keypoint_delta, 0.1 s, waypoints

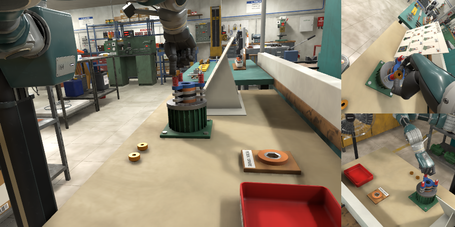R 9 92 683, 0 100 -1, 21 1 98, 12, tips 17 28 106, 17 65 108, 7 45 62, -10 43 56, -22 42 51. Base. Camera 264, -2 28 96, 100 7 0

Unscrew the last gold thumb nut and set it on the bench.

R500502501508501512492500490t500506498i501493497m500500500r500500500l501499501 B500500500
